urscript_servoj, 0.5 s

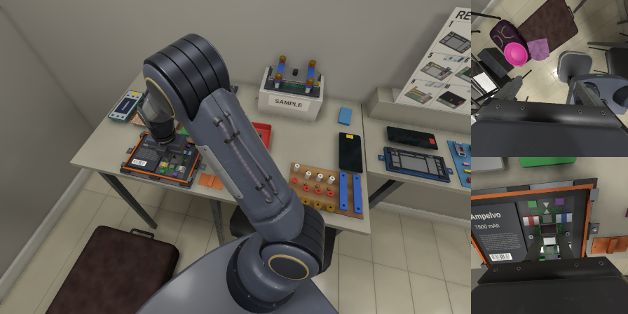R joints -32 50 -33 94 7 45 54, 500 -130 26, 0 0 -100, -77 -64 0, 33. L joints 24 -13 5 87 -18 98 -23, 276 406 365, 0 0 -100, 0 -100 0, 110. Torso joints 532. Base. Head -36 56. Camera 30 -41 674, 46 -33 -83, -59 -81 0
servoj([-0.5588, 0.8789, -0.5715, 1.6336, 0.1215, 0.7768, 0.9444]) # right
rq_move(179) # right
servoj([0.4238, -0.2278, 0.0881, 1.5241, -0.3126, 1.7185, -0.4027]) # left
rq_move(0) # left
set_torso([0.532])
set_base([0.000, 0.000, 0.0000])
set_head([-0.6309, 0.9699])

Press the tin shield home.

servoj([-0.5719, 0.8599, -0.5791, 1.6325, 0.1156, 0.7982, 0.9498]) # right
rq_move(184) # right
